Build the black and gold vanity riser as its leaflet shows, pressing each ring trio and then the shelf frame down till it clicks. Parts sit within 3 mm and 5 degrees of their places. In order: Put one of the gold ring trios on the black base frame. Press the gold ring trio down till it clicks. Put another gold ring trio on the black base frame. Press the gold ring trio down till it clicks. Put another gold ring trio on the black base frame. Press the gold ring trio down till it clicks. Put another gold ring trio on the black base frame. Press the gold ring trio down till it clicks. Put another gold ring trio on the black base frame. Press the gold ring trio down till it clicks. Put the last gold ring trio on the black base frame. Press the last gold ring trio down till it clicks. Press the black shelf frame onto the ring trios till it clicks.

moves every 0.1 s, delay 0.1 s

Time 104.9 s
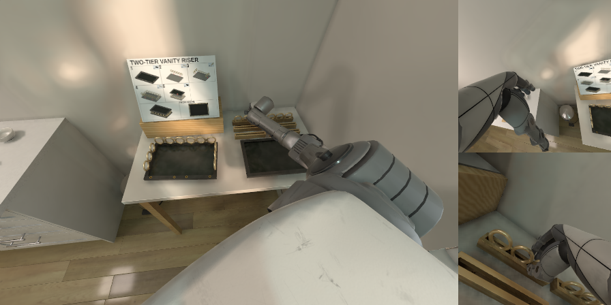C552 R536675455499599514490486598016t516536633i524567635m507568635r489568631e570616340 L381480334500600500561500421104t509510633i525388635m507387635r489387631e387480240 E462552

Rt500500501i500499501m500498501r500498500
Rt500499502i500499501m500497501r500495500
Rt499493502i500499501m500496501r500495500
Ri500495500m500494500r500495500
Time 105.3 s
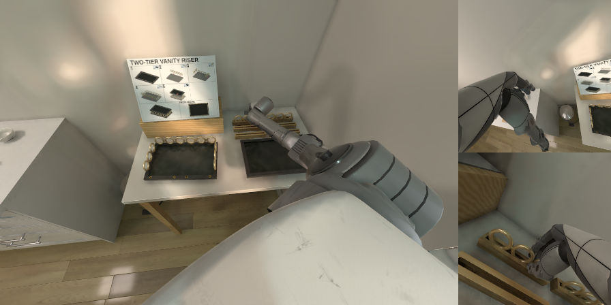C552 R536675455499599514490486598011t517538633i525565635m507566635r489567631e570616340 L381480334500600500561500421104t509510633i525388635m506387635r489387631e387480240 E462552

Rm500494500r500495500
Ri500495500m500494500r500495500
Ri500495500m500495500r500495500
Ri500495500m500499499r500496500
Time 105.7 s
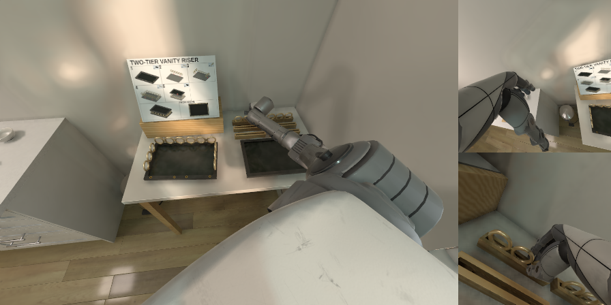C552 R536675455499599514490486598010t516533634i525560635m507559636r489560632e570616340 L381480334500600500561500421104t509510633i525388635m507387635r489387631e387480240 E462552

Rt500504499i500498499m499497498r500495500
Rt501510498i499496498m499496498r500496500
Rt501516495i498493496m499494497
Rt501516495i498491496m500493497
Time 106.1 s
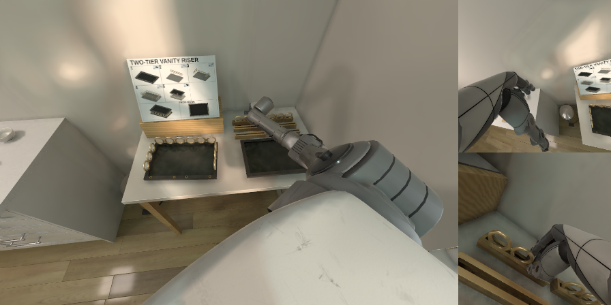C552 R536675455499599514490486598005t516537633i525558635m506558636r489554632e570616340 L381480334500600500561500421104t509510633i525388635m506387635r489387631e387480240 E462552

Rt501515495i498490496m500492497
Rt501514495r500499500
Rt501514495
Rt501514495m499492496
Rt501514495
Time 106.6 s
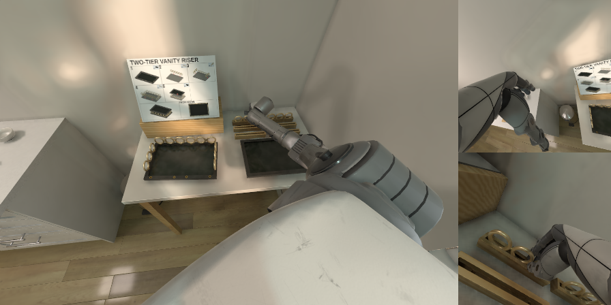C552 R536675455499599514490486598002t517539633i525558635m507557636r489552632e570616340 L381480334500600500561500421104t509510633i525388635m507387635r489387631e387480240 E462552

R500496498t500514495
R500490498t500514495
R500481498t500514495
R500472498t500514495
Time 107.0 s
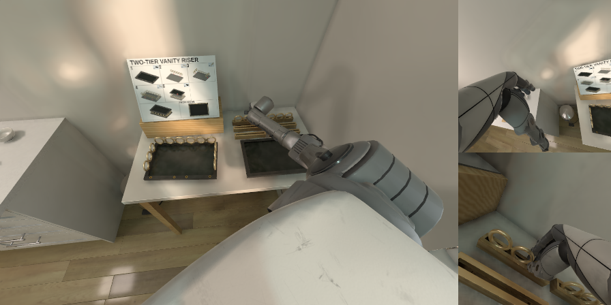C552 R536674455499599514490486598002t517539633i525557635m506557636r489552632e571616340 L381480334500600500561500421104t509510633i525388635m506387635r489387631e387480240 E462552

R500466497t500514495
R500458493t500514495e517488504
R500455485t500514495
R500466468t500514495
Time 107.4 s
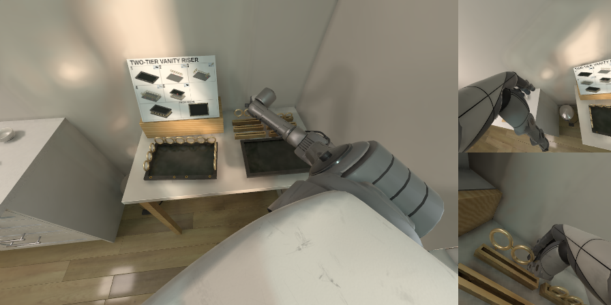C552 R536660454499599515490485598002t517539633i524557635m506556636r489552632e577613341 L381480334500600500561500421104t509510633i525388635m506387635r489387631e387480240 E462552

R500482452500501500500t500514495
R497493443t500514495
R493498441t500514495
R484500444500501500500t500514495
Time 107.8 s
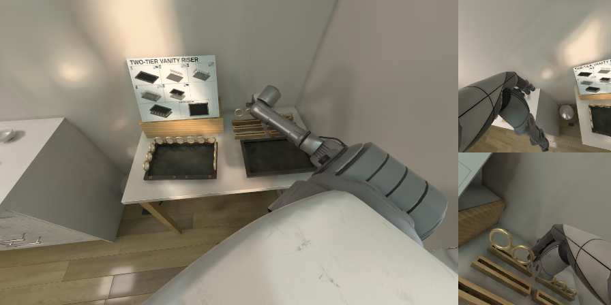C552 R536651437499599516491484598002t517539633i524557635m506556636r489552632e589615331 L381480334500600500561500421104t509510633i525388635m506387635r489387631e387480240 E462552

R475501448t499514495
R465501456500501500500t499514495e489517484
R458501461501501500500t499514495e480517491
R453500465t499514495
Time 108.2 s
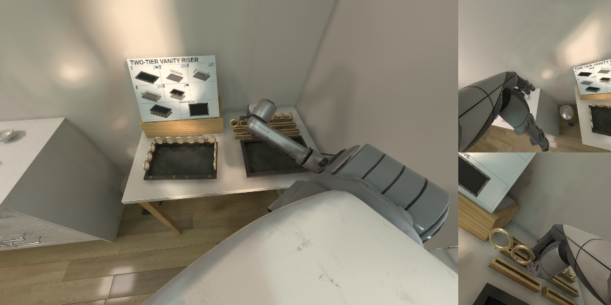C552 R526651416499599517492483598002t517539633i524557635m506556636r489552632e590623320 L381480334500600500561500421104t509510633i525388635m506387635r489387631e387480241 E462552

R451500467501500500500t499514495
R451499468501500500500t499514495
R450499467502501500500t499514495i499491496e464516497
R451500467t499514495e463514497
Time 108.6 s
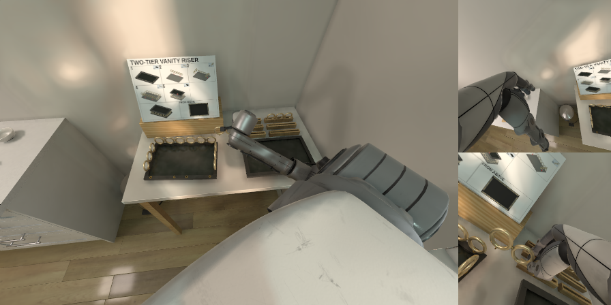C552 R507651403499598519493481598002t517539633i524557635m506556636r489552632e578631317 L381480334500600500561500421104t509510633i525388635m507387635r489387631e388480241 E462552

R451499468501500501500t499514495e461513497
R452499469501500501500t499514495i498492497e460512496
R452499469502501500500t499514495e459511495
R452499468502501500500t499514495e458509495
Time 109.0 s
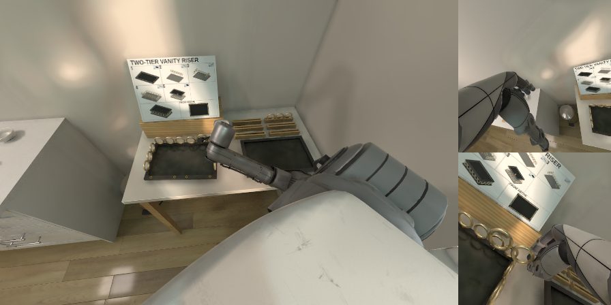C552 R487651390499598521495479598001t517539633i525557635m506556636r489552632e563637315 L381480334500600500561500421104t509510633i525388635m506387635r489387631e388480241 E462552

R452499468t498514495e458507494
R452499468501500500500t498514495e457505493
R452499469502500500500t498514495e457503492
R452500469502501500500t498514495e457502491
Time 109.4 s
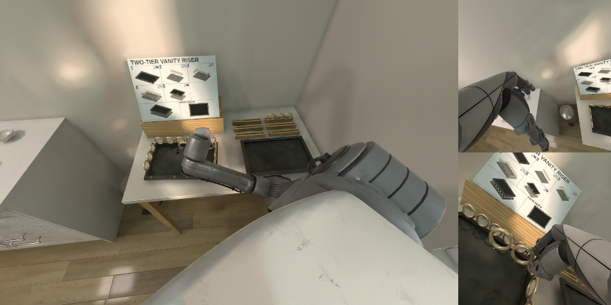C552 R466651377499597524496476597001t517539633i525557635m506556636r489552632e546640312 L381480334500600500561500421104t509510633i525388635m506387635r489387631e388480241 E462552

R452500468t498514495e456499491
R453499469501500501500t498514495e457497490
R453499469502500501500t498514495e458496489
R455501470t498514495e459494488
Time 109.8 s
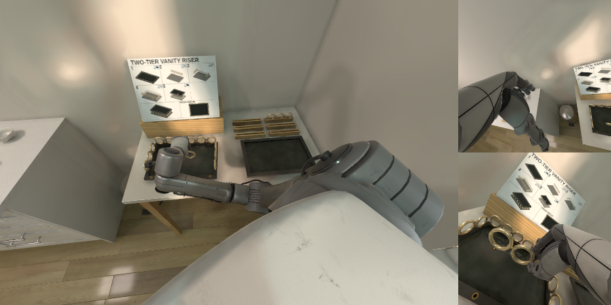C552 R446651364499596526497474596001t517539633i525557635m506556636r489552632e528640308 L381480334500600500561500421104t509510633i525388635m507387635r489387631e388480241 E462552

R459504473t498514495e463493488
R471511480498501500500t498514495e474495490
R483519487496501500500t498514495m500492496e485498493
R493524494495500501500t498514495
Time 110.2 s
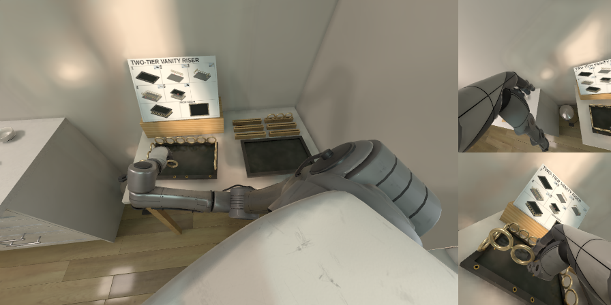C552 R429654354500596527498473596001t517539633i525557635m506556636r489552632e514638303 L381480334500600500561500421104t509510633i525388635m507387635r489387631e388480241 E462552

R499525498494499501500t498514495
R502523500494499501500t498514495
R502519500495500501500t498514495
R501511499t498514495
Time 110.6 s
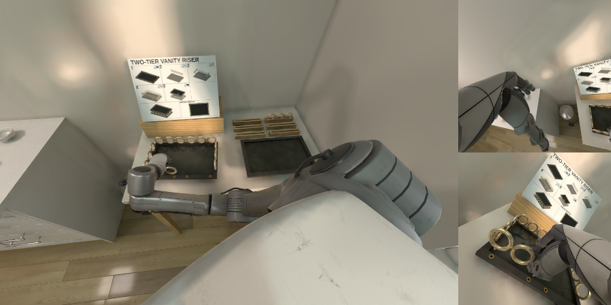C552 R427664352500598519497481598001t517539633i525557635m506556636r489552632e513638300 L381480334500600500561500421104t509510633i525388635m506387635r489387631e388480241 E462552

Rt498514495
Rt498514495
Rt498514495
Rt497514495
